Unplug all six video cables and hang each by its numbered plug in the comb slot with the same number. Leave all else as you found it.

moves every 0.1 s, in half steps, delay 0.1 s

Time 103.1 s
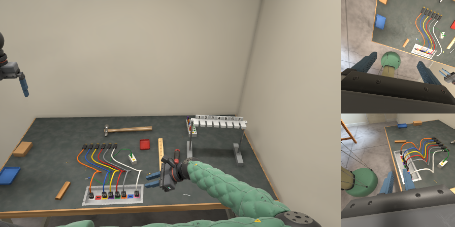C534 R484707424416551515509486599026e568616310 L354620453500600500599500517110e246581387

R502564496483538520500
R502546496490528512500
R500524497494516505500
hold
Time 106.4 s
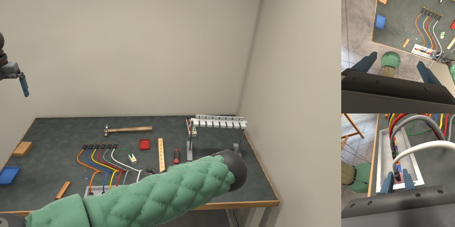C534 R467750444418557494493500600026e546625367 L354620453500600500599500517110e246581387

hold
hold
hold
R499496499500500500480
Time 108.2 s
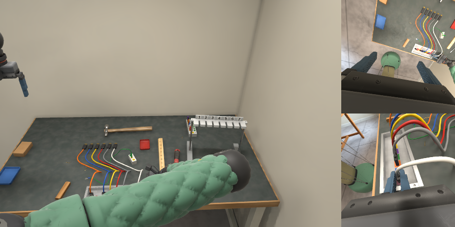C534 R467745444418558494493500600012e547623365 L353620453500600500599500517110e246581386

R493432507e503474500
R484414515e501468504
R469398534e494466517
R457390550
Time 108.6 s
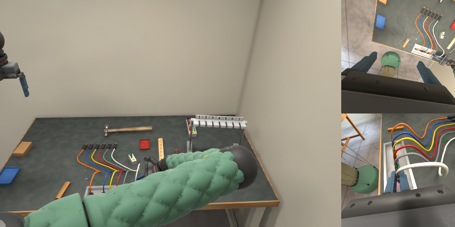C534 R465731447418558494493500600010e550617362 L354620453500600500599500517110e246581387

R449390560
R447392564
R447392564e468470551
R449392563e465466554
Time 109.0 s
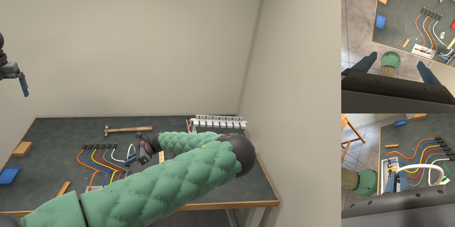C534 R454708461419558494493500600010e548609366 L353620453500600500599500517110e246581387

R446390563e459464556
R446390563
R448392561
R448392561500500503500e451470559
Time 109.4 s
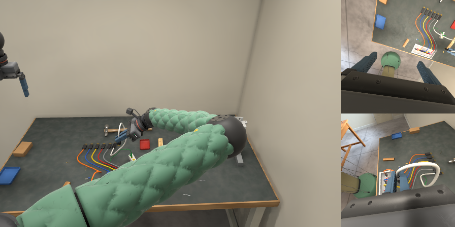C534 R443686475419558494492500600010e542601374 L354620453500600500599500516110e246581387

R446388563500500508500
R447386564499500517500
R449380560497502535500e454516553
R452374554492504551500e458530546
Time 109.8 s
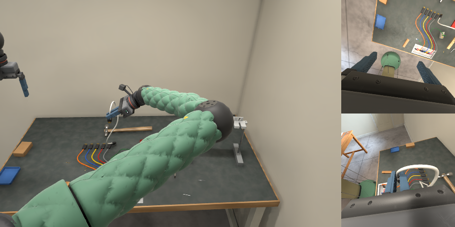C534 R432662489413550493492500600010e535595382 L353620453500600500599500517110e246581387

R461372549482506557500e457538548
R467368544470506559500e457542545
R474370537461504558500e457538542
R480376529452502554500e458536541
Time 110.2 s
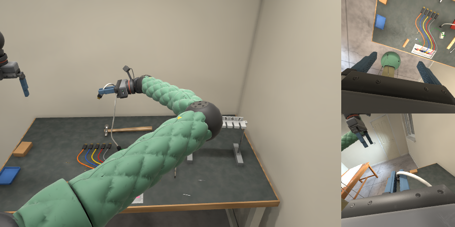C534 R424635500401510492493514599010e529599389 L354620453500600500599500517110e246581387

R485380525448498550500e460528536
R489382521447496548500e463520531
R493378520447496543500e472508523
R502368517444496537500e484496515 Le514506509
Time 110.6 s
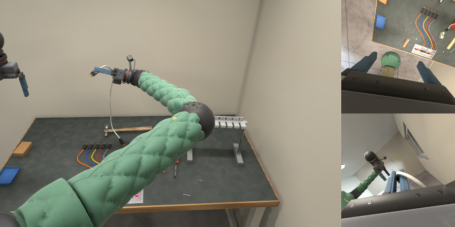C534 R421610506404472494481546587010e525603393 L353620453500600500599500517110e246581387

R521364514442500526500e501478499
R544374503444502513500e522464477
R573392488446506509500e545466454
R599420475447508507500e558474436
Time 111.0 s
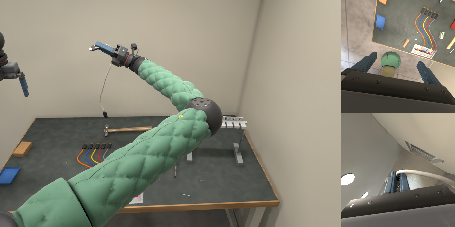C534 R428583509410457509472573562010e529597389 L354620453500600500599500516110e246580387

R615452466447508510500e565486422
R622474462448506515500e562498419
R625488459448506517500e559508416
R621496458450506519500e555516415
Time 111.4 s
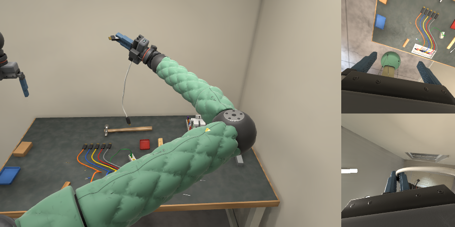C534 R453574502415457531466589530010e545593369 L354620453500600500599500517110e246581386

R622502459452506522500e549522415
R625508462453506526500e540522423
R629516466455508530500e535524425
R627522473459508532500e527524435
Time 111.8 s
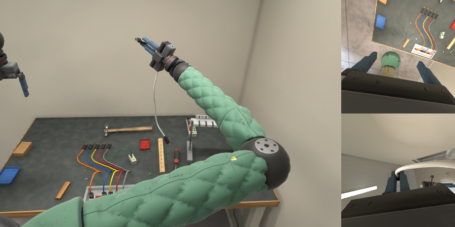C534 R481576494425458550451587500010e558597346 L353620453500600500599500517110e246581386

R630532479459506535500e523524442
R625538486460506536500
R625546492461508541500
R625554495464508544500
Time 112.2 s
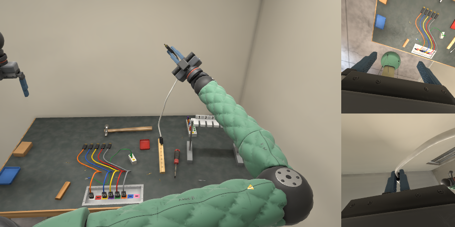C534 R509584491439458567429567479010e564603329 L354620453500600500599500517110e246581386

R619556497468508545500
R615562498472508547500
R608576499475508547500
R596590502479510546500
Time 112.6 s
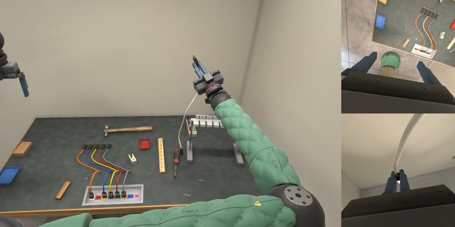C534 R535599490458457580410533471010e567607320 L354620453500600500599500517110e246581386

R579602504483514540500
R559614506486518532500
R538622506488524519500
R521630505488528511500
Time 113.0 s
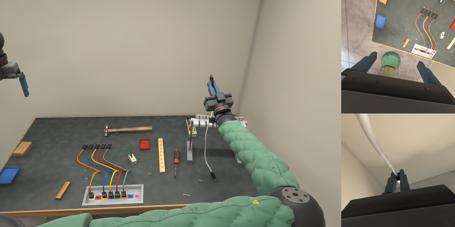C534 R552622492479459589402504479010e567608320 L354620453500600500599500517110e246581386

R508632506487528504500
R500632506487526501500e481504571 Le517506509
R497630506489522499500e475504582
R498632507489518499500
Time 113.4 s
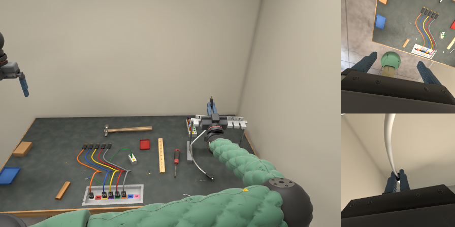C534 R554649493497466594400500497010e565609327 L353620453500600500599500517110e246581386

R498618504493510498500
R499588501496504498500
R497558500
R496534496
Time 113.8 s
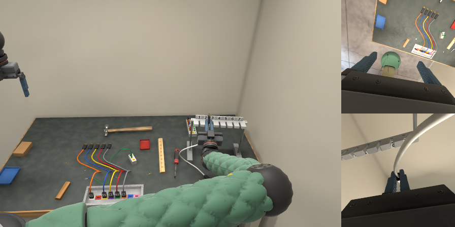C534 R554674495503470595400501504010e561611339 L354620453500600500599500516110e246581386

R497512494
hold
hold
hold
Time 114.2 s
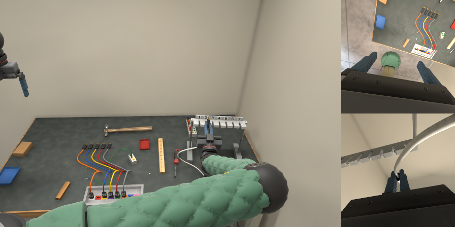C534 R554677494503470595400501504010e560613342 L353620453500600500599500517110e246581386

R497496500
hold
hold
R497494497
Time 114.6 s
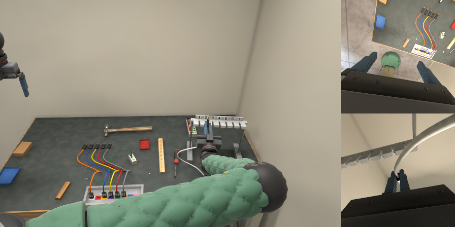C534 R554677495503470595400501504010e560613343 L354620453500600500599500517110e246581386

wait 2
R497496500
R501498516499500501500
R501500534496502501500
R503502548494502500500
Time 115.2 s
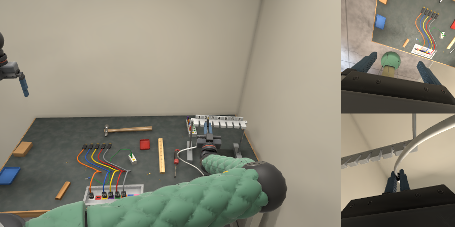C534 R554677496503471596400500504010e559613344 L353620453500600500599500517110e246581386

R502504552
R502502544497502500500
R500496533 L499496496
R500494527
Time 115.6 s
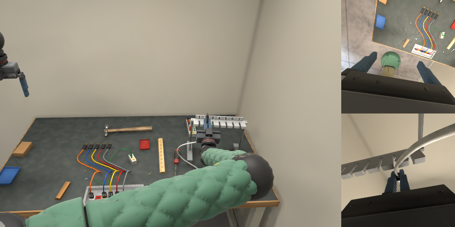C534 R555679507504474596400500504010e555614353 L354620453500600500599500516110e246581386

R499494525
R500494524500500500500
R498496521500500500516
R498496513
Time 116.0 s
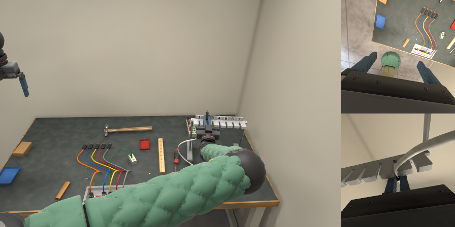C534 R555679514504474596400500505010e552616358 L354620453500600500599500516110e246581386

hold
hold
hold
hold
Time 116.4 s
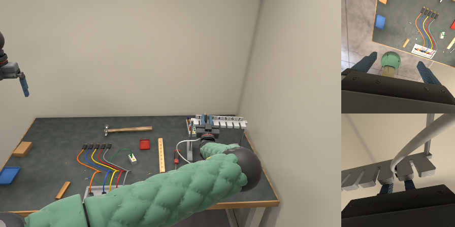C534 R555679516504474596400500505026e551616359 L354620453500600500599500517110e246581386

hold
hold
hold
R499496496
